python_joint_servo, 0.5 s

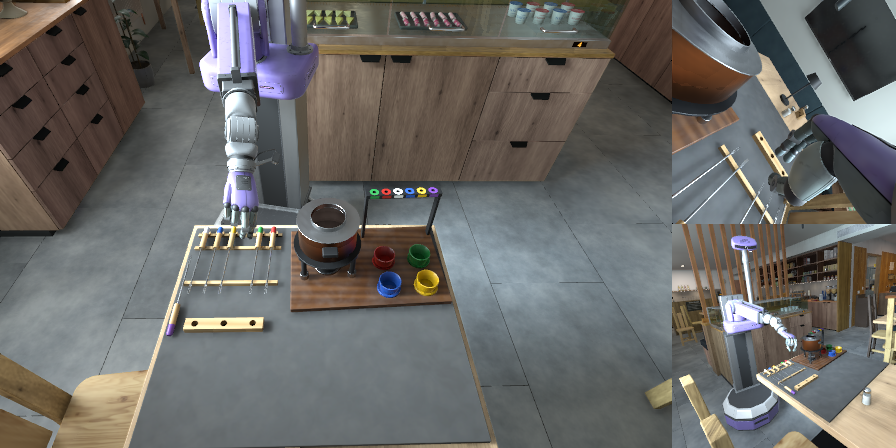R joints -20 77 15 -13 -29 -2, 649 204 174, 27 -14 -95, 87 45 19, 23, tips 15 28 122, 24 67 123, 7 66 123, -9 32 78, -18 32 70. Torso joints 697. Base. Camera 1221 511 841, -68 -11 -72, -18 98 3
arm.servo_j([-0.355, 1.349, 0.015, -0.233, -0.500, -0.027])
arm.gripper.move(0.023)
arm.move_thumb(0.015, 0.028, 0.122)
arm.move_index(0.024, 0.067, 0.123)
arm.move_middle(0.007, 0.066, 0.123)
arm.move_ring(-0.009, 0.032, 0.078)
arm.move_little(-0.018, 0.032, 0.070)
torso.move(0.697)
base.move(0.000, 0.000, 0.000)

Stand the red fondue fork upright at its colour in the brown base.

arm.servo_j([-0.302, 1.316, 0.014, 0.339, -0.518, -0.845])
arm.move_middle(0.006, 0.067, 0.123)
arm.move_ring(-0.009, 0.031, 0.077)
arm.move_little(-0.018, 0.033, 0.071)
